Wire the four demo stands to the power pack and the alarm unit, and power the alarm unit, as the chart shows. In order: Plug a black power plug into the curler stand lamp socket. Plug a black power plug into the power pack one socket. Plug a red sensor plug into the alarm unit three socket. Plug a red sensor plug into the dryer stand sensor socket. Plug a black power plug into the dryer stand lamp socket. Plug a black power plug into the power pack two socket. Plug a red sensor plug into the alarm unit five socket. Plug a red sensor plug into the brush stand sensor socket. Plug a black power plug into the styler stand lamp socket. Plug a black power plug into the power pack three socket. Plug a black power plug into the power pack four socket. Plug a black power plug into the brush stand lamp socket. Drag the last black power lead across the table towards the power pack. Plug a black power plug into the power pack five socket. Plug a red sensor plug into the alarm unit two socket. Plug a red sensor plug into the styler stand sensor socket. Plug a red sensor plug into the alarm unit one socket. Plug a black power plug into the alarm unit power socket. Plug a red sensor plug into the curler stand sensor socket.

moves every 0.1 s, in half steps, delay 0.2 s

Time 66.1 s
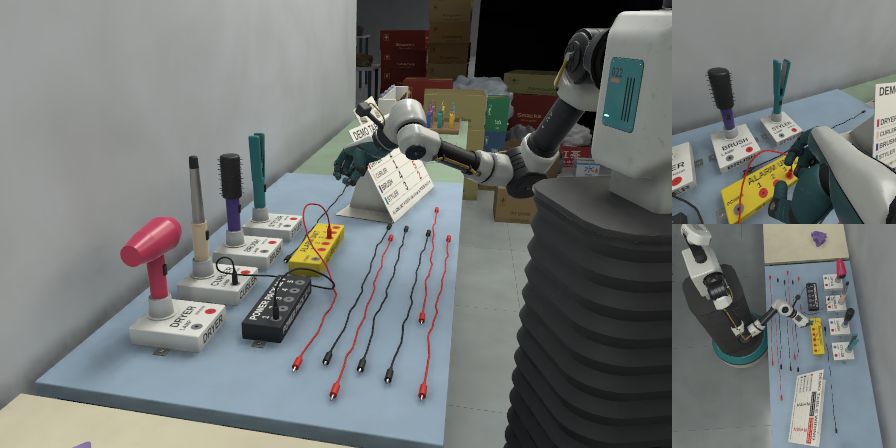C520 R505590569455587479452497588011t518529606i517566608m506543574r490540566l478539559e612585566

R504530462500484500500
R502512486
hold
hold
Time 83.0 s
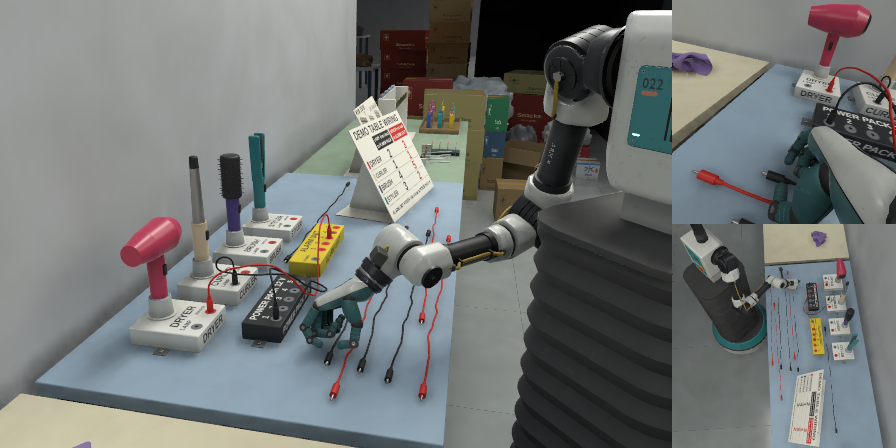C520 R498638470490588453403501523014t517526606i517567608m507544574r490541566l479539559e603591516

R499498498
hold
R498504497498496501500
R496514495500492503500
R496520495500492503500
R498518497
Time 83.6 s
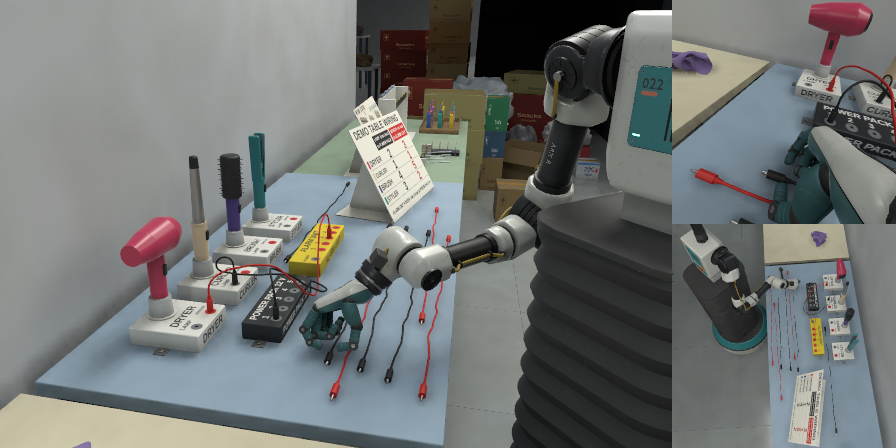C520 R498639470490588453402501521014t517526606i517567608m507544574r490541566l479539559e602591516

R502510499
R502504499
hold
Rt500500501
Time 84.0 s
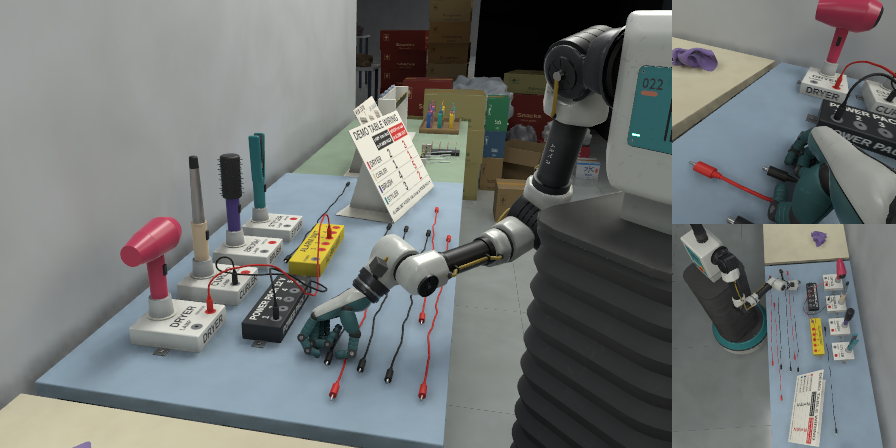C520 R498642470491587452402500519014t517526606i517567608m507544574r490541566l479539559e602591515

Rt500504501i500495500
hold
Rt500505500i501495500
Ri501495500
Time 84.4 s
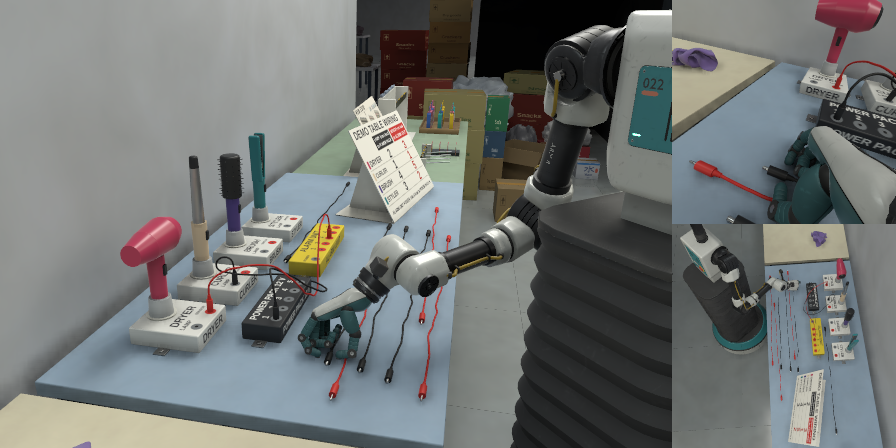C520 R498642470491587452402500519012t518528606i517565608m507544574r490541566l479539559e602591515

Ri501495500
Rt499502500i500495500
Rt499503500i500495500
Rt499504500i500495500
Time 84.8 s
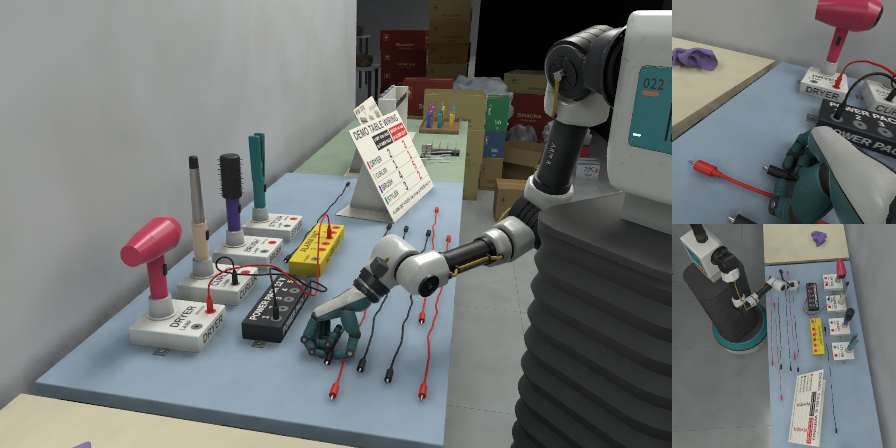C520 R498642470491587452402500519006t518531606i519559608m507544574r490541566l479539559e602591515

Rt499500500i500499500
Rt500504498i501497498m500500499r500500499
Rt500507497i501494496m500500497r500500497l500500497
Rt500508497i501493496
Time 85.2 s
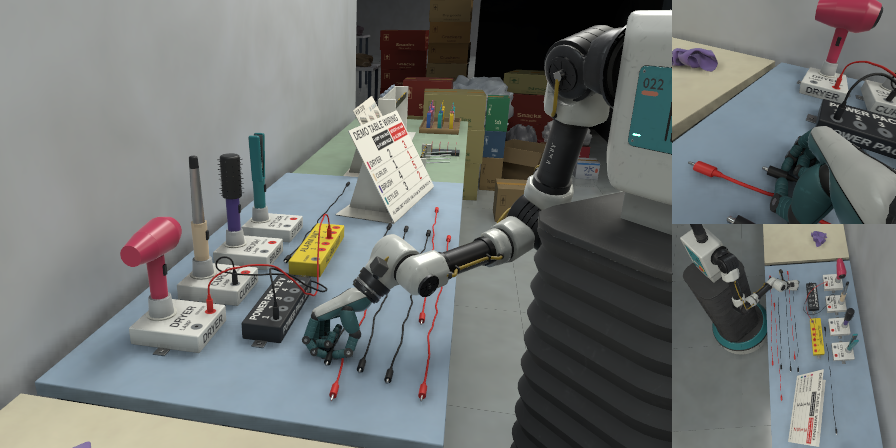C520 R498642470490587452402500519003t518532606i519556608m507544574r490541566l479539559e602591515

Rm500500497r500500497
Rm500500497r500500497l501501498
Rm500500497l501501498
Ri501493497m500500497r500500497l500501498
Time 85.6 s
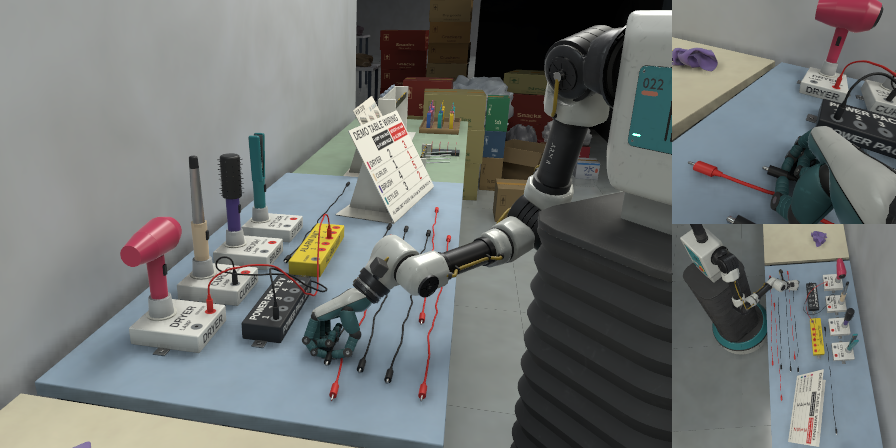C520 R498642470490587452402500519001t518534606i519556607m507544570r490540562l479540556e602591515

hold
Rt500507497m500500497r500501497l500500498
hold
Rt500506497i501494497r500500499l500500499
Rt500501499i500501499m500500502r500500502l500500502
R502498499t499495500i499508500m499499508r500499504l500499503
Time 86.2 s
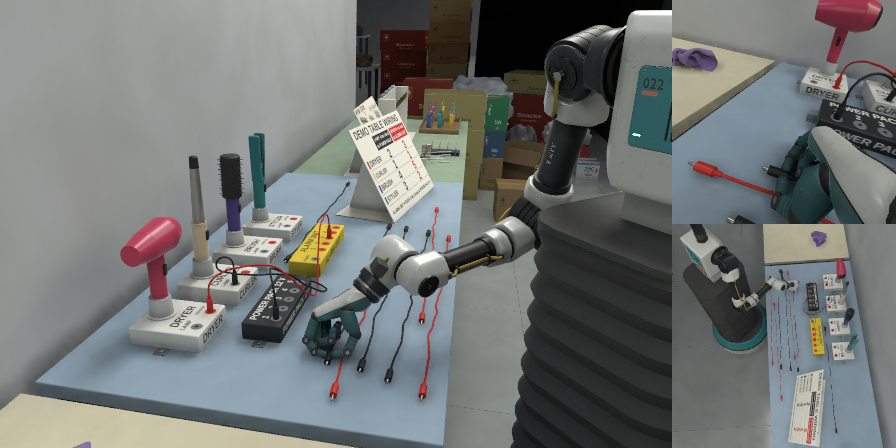C520 R498642470490587452402499519001t518534606i519556608m507544565r490541558l479541553e602591515

R502494499t499493501i499510500l501498504
R500488497t499492502i499510500m500501504l501498503
R500482497t499495501i499505500m500500502r500500502l501499503
R500482497t500499500i500501500m500500502l500500502
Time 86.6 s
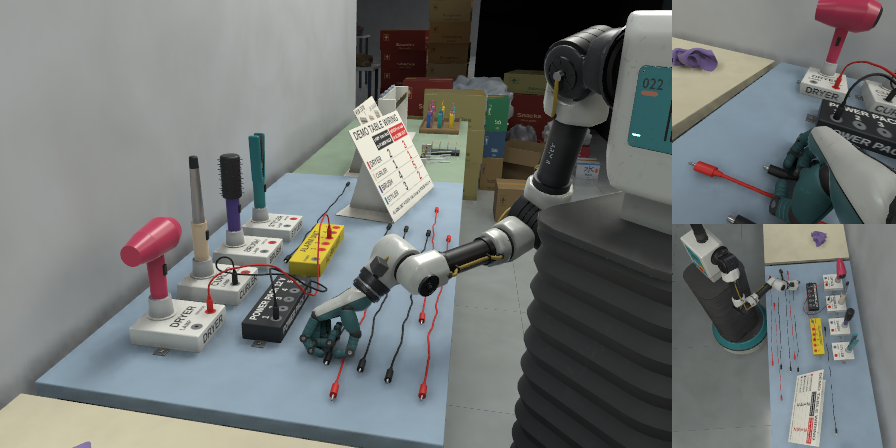C520 R498641470491587452402500519012t517528607i518566608m506543572r491540562l479539557e602591515

Ri500499500r500500502
Rr499500502l500500501
hold
Rr500500502
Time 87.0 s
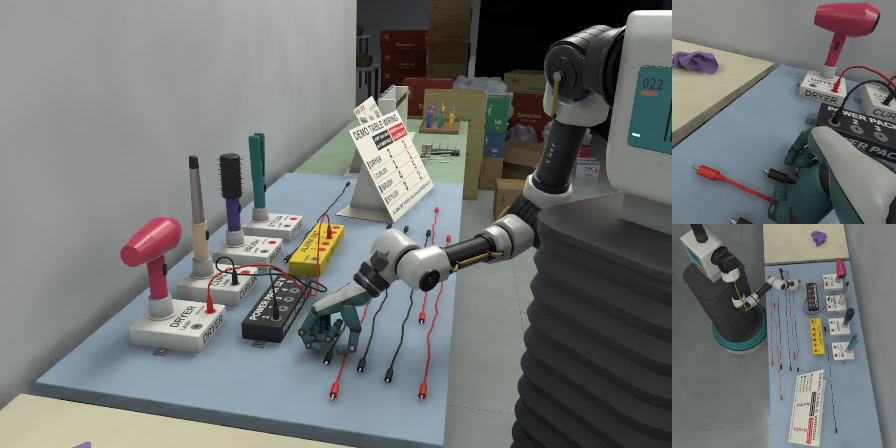C520 R498639470491587452402500519013t517527607i517567608m506543574r490540565l479538559e602591516

R499496498
Rr500500501
R502488499t500499500i500501500
R502472499
R506460498
R512460496500498500500
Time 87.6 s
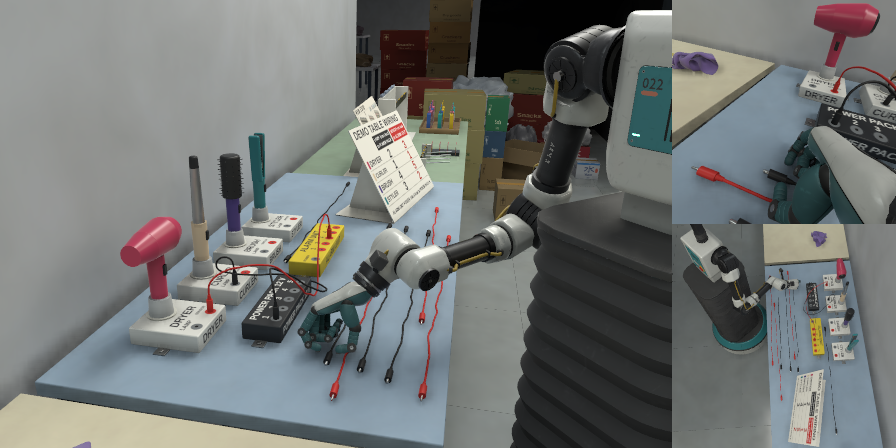C520 R498638470491587452402500519013t517527607i517567608m506543574r490540566l479538559e602591517

R514480495
R508506497
R502518496
R500512497
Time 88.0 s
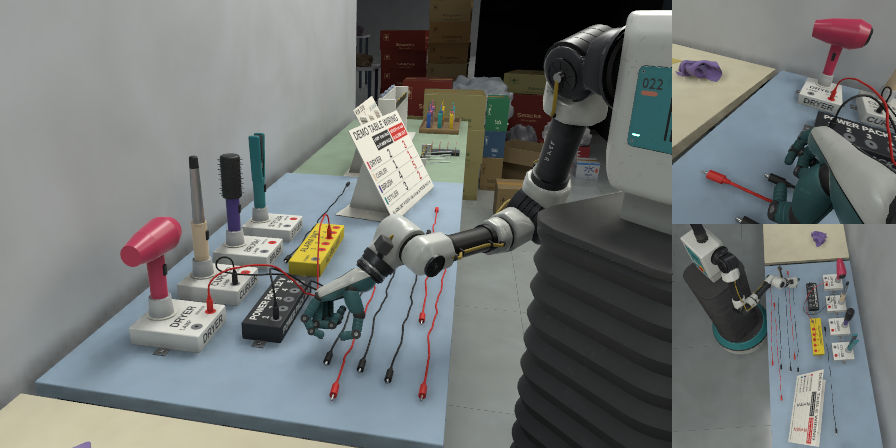C520 R500632469491587452402500518015t517526607i517568608m506543574r490540566l479538559e603590519

hold
hold
hold
hold
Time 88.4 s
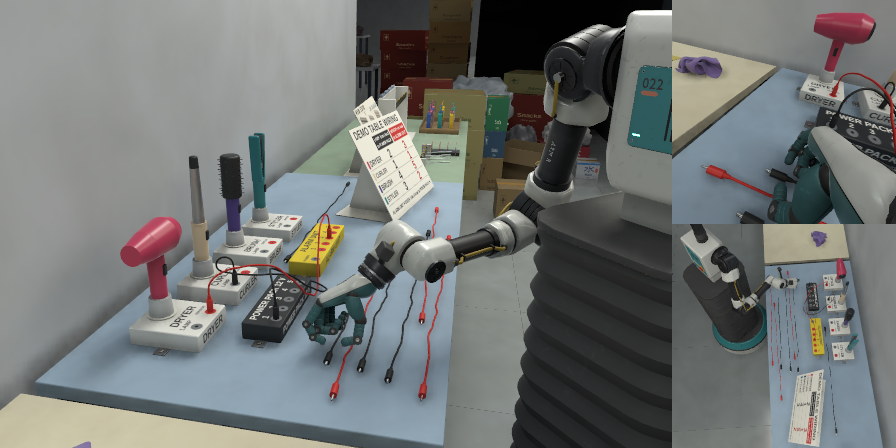C520 R500635469491587452402500518015t517526607i517568608m506543574r490540566l479538559e603590519

hold
R498498497
hold
hold
R500500497
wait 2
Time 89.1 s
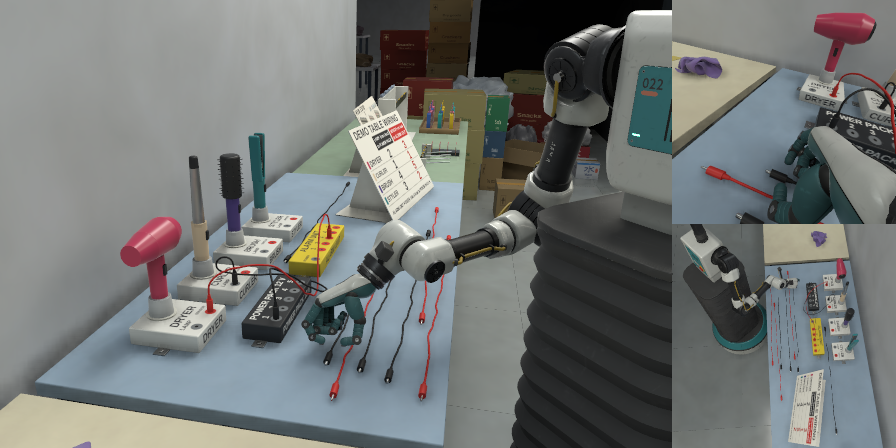C520 R500635469491587452402500518015t517526607i517568608m506543574r490540566l479538559e603590518

R499502498
R496508501499502498500
R493510500
R493510500500502500500
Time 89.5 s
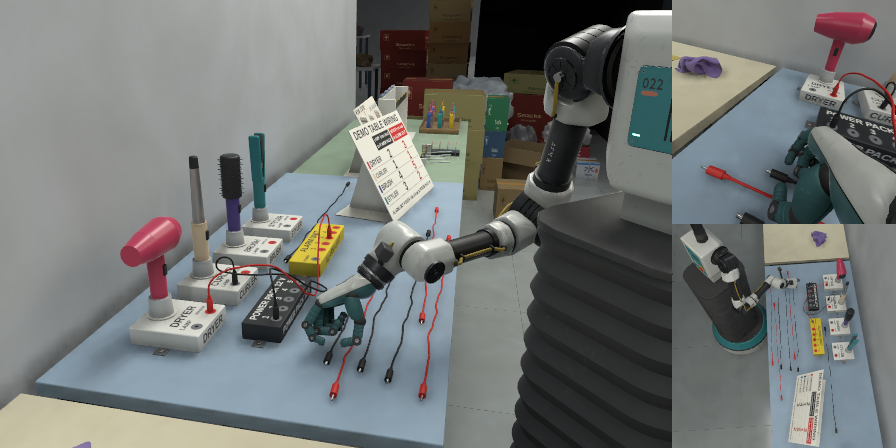C520 R499635469491587452402500518015t517526607i517568608m506543574r490540566l479538559e603590518

R494510499503502500500
R494510499502504499500
R496508498
R499510498
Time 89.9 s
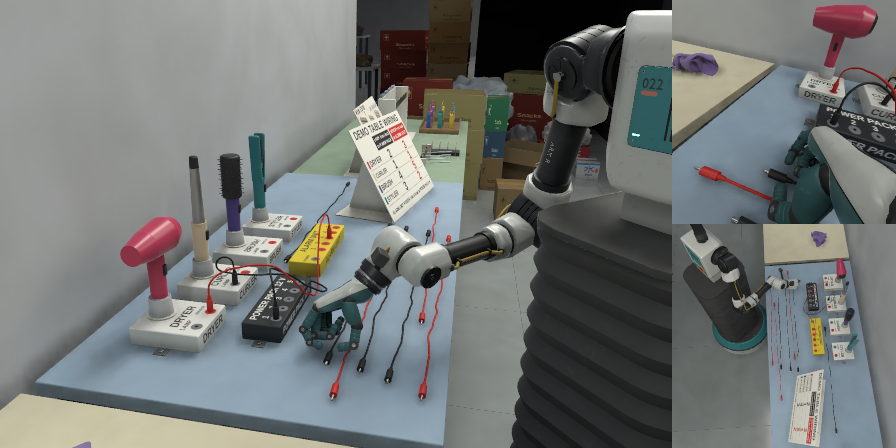C520 R498638470491588452402500519015t517526607i517568608m506543574r490540566l479538559e602591517

R502514499
R502516499
R502510499
R502504499
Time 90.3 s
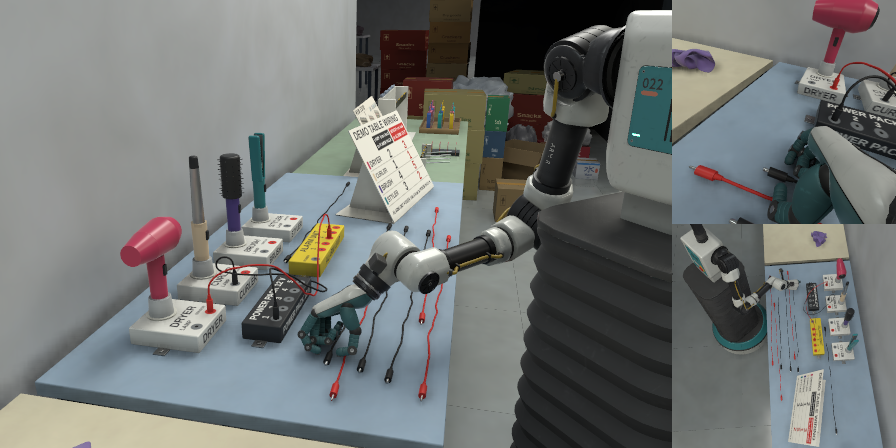C520 R498641470491588452402501521015t517526607i517568608m506543574r490540566l479538559e602591515

Rt500505500i500495500
hold
hold
Ri500495500
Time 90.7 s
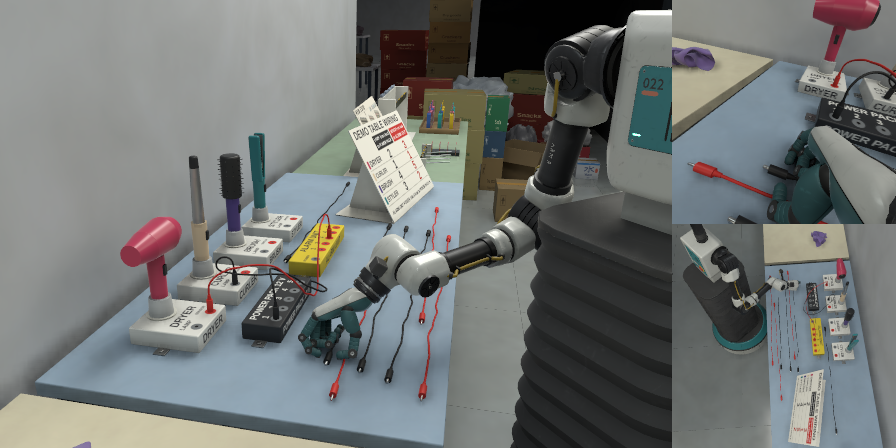C520 R498642470491587452402501521012t518528607i517565608m506543574r490540566l479538559e602592515

Rt499502500
Rt499502500i500495500
Rt499503500i500495500
Rt499504500
